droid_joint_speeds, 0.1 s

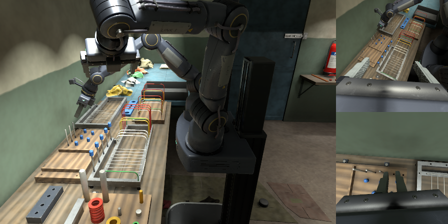R joints -24 54 -13 73 -22 30 20, 677 -51 994, 50 8 -86, 16 -99 0, 16. L joints 26 -1 -10 76 33 104 -99, 364 350 1308, 28 -71 -64, -93 -37 0, 110. Torso joints 569. Base. Camera 180 951 1445, 4 -92 -39, -100 -4 0

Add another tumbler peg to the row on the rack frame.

[-0.12, 0.12, 0.02, -0.08, 0.01, 0.06, 0.05, 0.85, 0.00, 0.00, 0.00, 0.00, 0.00, 0.00, 0.00, 0.00, 0.000, 0.000, 0.000, 0.00]
